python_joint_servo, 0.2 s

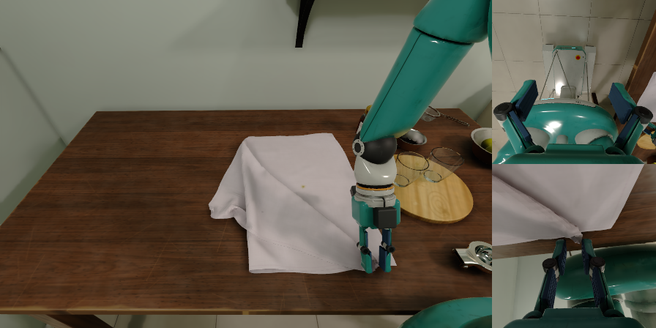R joints 77 19 137 -2 39 17, 107 -348 28, -9 57 -82, -100 -3 9, 22. L joints -37 36 91 -17 67 46, 437 -36 232, 0 0 -100, 0 -100 0, 96. Torso joints 503. Camera 357 -134 506, 1 -72 -69, -100 0 -1
right.servo_j([1.336, 0.336, 2.398, -0.040, 0.681, 0.288])
right.gripper.move(0.022)
left.servo_j([-0.653, 0.623, 1.583, -0.300, 1.171, 0.803])
left.gripper.move(0.096)
torso.move(0.503)

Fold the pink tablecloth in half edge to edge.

right.servo_j([1.344, 0.332, 2.399, -0.045, 0.684, 0.285])
right.gripper.move(0.030)
